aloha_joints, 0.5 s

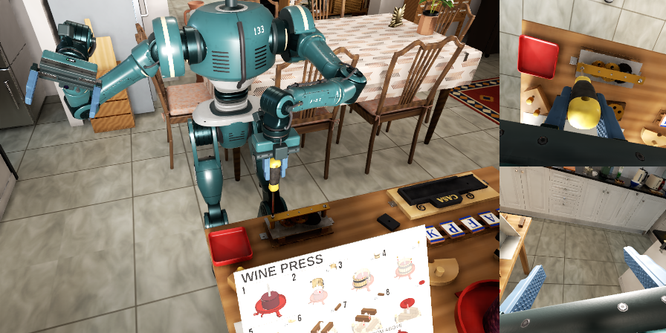R joints -1 60 50 132 -121 87 -5, 403 -468 473, 90 -17 -41, 3 -90 43, 110. L joints 79 8 -74 77 76 -102 66, 490 -8 244, -1 1 -100, 1 100 1, 32. Torso joints 439. Base. Camera 1154 -261 816, -76 21 -61, 28 96 -1
[1.371, 0.136, -1.289, 1.344, 1.319, -1.780, 1.147, 0.30, -0.022, 1.051, 0.874, 2.310, -2.109, 1.518, -0.094, 1.00, 0.439, 0.000, 0.000, 0.000]

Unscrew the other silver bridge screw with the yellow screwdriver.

[1.440, 0.348, -1.335, 1.507, 1.432, -1.763, 0.911, 0.00, -0.020, 1.052, 0.875, 2.309, -2.107, 1.519, -0.094, 1.00, 0.438, 0.000, 0.000, 0.000]
